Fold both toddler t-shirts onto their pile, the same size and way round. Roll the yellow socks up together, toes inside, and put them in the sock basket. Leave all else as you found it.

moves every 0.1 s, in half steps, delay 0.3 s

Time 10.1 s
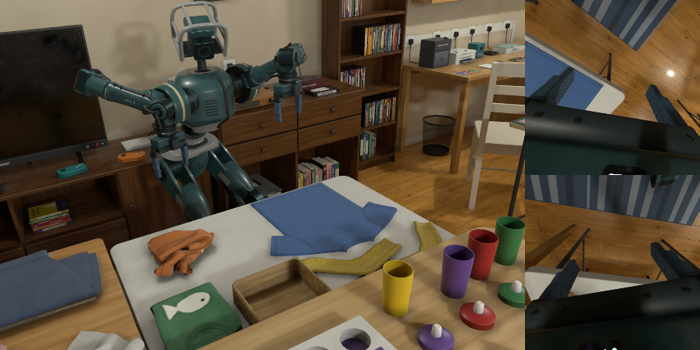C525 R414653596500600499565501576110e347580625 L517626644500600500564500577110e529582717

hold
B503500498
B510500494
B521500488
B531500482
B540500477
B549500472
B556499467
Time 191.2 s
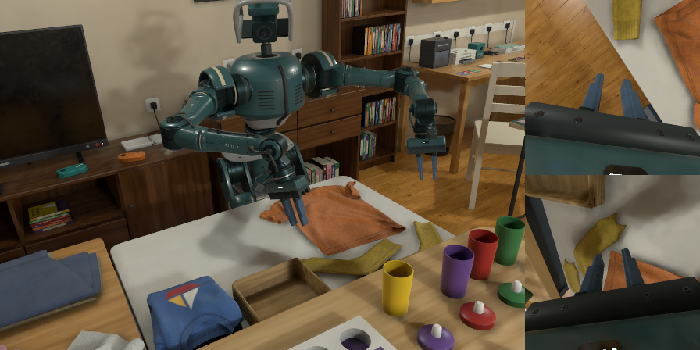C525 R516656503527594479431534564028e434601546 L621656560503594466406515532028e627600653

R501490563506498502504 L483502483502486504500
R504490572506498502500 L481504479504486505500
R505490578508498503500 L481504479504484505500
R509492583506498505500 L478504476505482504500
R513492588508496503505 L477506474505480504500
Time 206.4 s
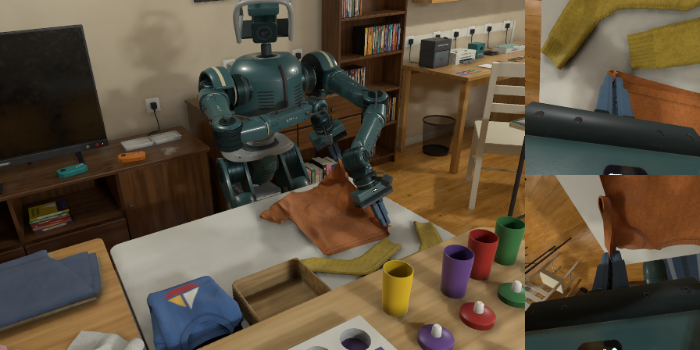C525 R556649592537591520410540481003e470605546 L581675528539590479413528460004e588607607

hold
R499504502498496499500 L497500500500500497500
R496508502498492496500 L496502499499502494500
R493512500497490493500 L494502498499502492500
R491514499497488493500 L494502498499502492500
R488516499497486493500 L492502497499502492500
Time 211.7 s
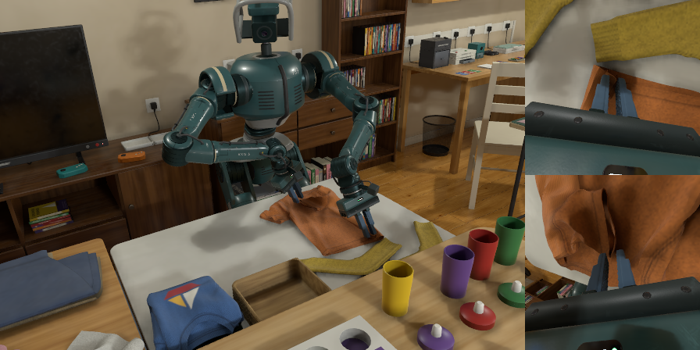C525 R520679578530594516431533435014e433614548 L567681522529592473410516459012e580612604

R481494489499508509500 L485500494499500509497
R479492485499508509500 L490498497499498509500
R476488482497506508505 L496494502500496510506
R469480475497506508500 L503482510503494510500
R464470469498506506500e466470505 L508466516504492508500
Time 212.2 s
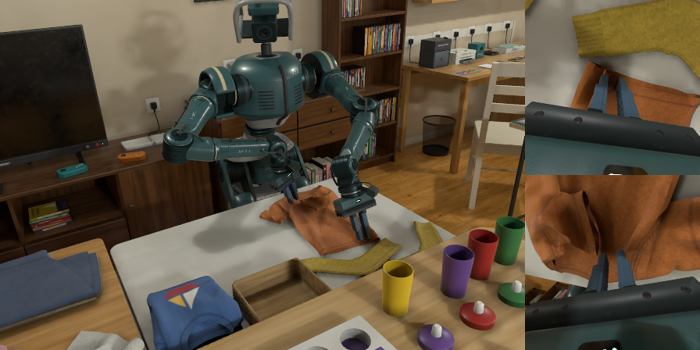C525 R516678576523596512425526439014e432611548 L563681520521594472409508458012e579612604

R458462462498506506500e457464508 L509454521504492508500
R455458457498506506500 L511448525505490506500
R454458454498506506500 L512444528507490507500
R457460454498506506509 L508448530506492509509
R461468455498506506500 L503456530504492508500
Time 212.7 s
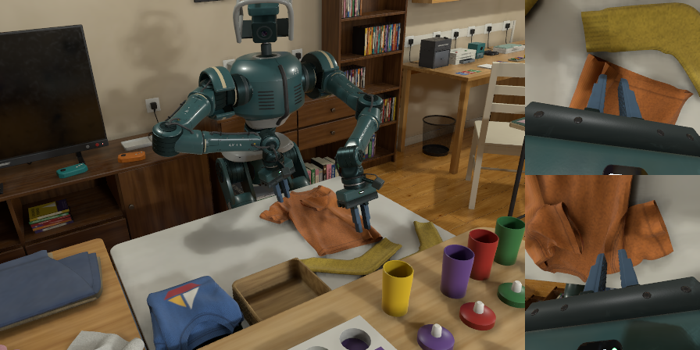C525 R505669566518598509420519443019e422604550 L564671525515596476412502452019e586608606

R466476455498506506500 L496466529504490508500
R473486456498506506500 L490476527506490509500
R477492456496504505500 L487486528507490507500
R481494454495504504500 L482490531505490506500
R485494452496506502500 L479490536503490507500
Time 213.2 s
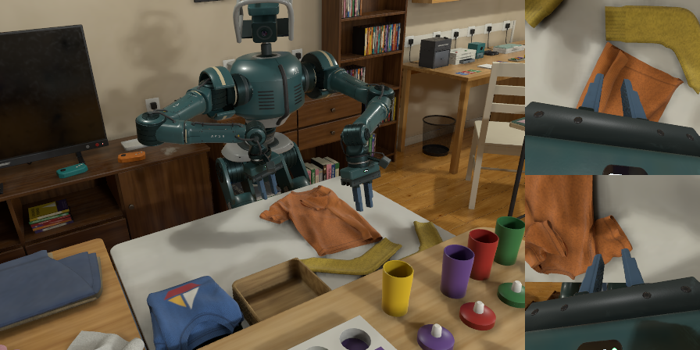C525 R495661554513599506416514448028e413599554 L564660533509598482417497444028e594603610

R488494449496506502500 L478490541503490507500
R489496447496504502500 L475492544504490508500
R493496445494504501500 L472492546504492508500
R498496444493506503500 L468494548504490508500
R502498442e518490489 L465494551505490506500
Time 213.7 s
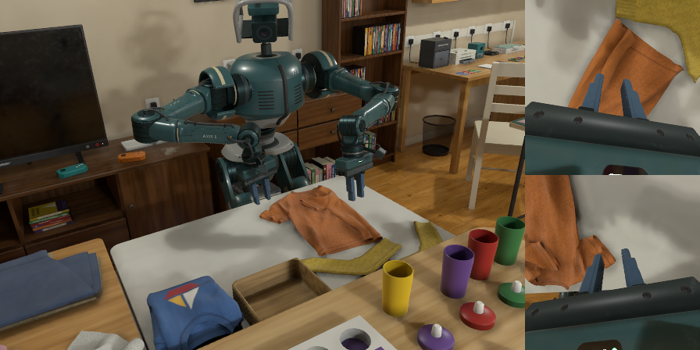C525 R490659541511599502414511451028e411598555 L559657543504599486423494437028e599603613

R503498441496504502500e521492488 L464496553505490506500
R506498438496506502500 L460496555504490508500
R508500444496506502500 L461498553504492508500
R506500465 L475500534
R502500487497500500500 L492502511502498501500
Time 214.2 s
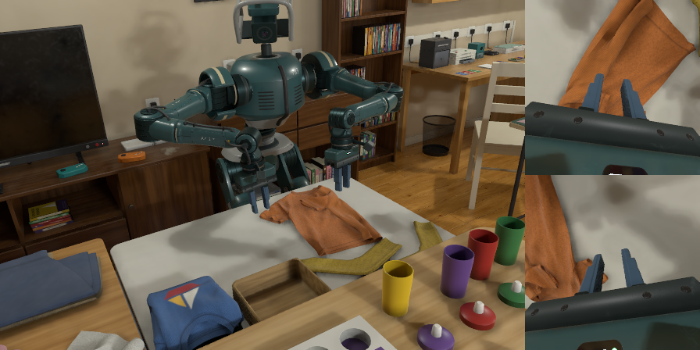C525 R491659525509600498411507455028e416597552 L549656557499599489429492430028e603605616

hold
L500500500
R503500500 L496500499
R516502482 L476500505500498503500
R530504462499502502500 L457504511502496504500
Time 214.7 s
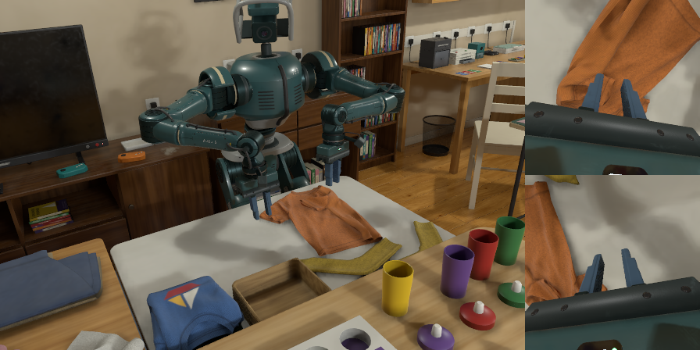C525 R491659521508600496411506456028e418597551 L546656562497600491431491428028e604606617

R545508449498504503500 L439508515504494505500
R556510444498502503500 L427510516503492507500
R564512445498502503500 L419514513504490508500
R568516451496504505500e590502481 L416520506504490508500
R569522463 L418524497503492507500
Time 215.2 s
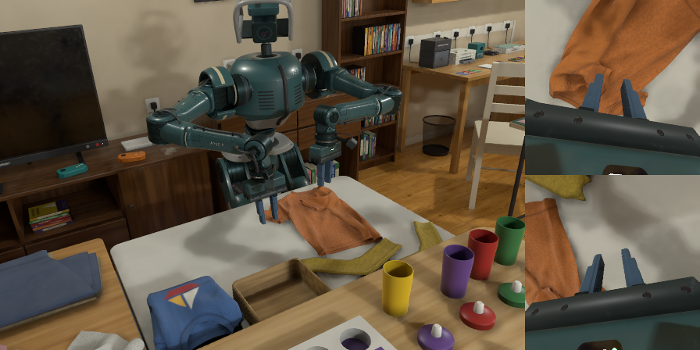C525 R499660512507600496410504457028e430599546 L536657564495600492434491425028e598608613

R569524476498502503500 L422526488503492507500
R573528488 L429530483501494506500
R576532498 L434534479
R573536508 L440536481499498502500
R567534514 L448536480499496502500
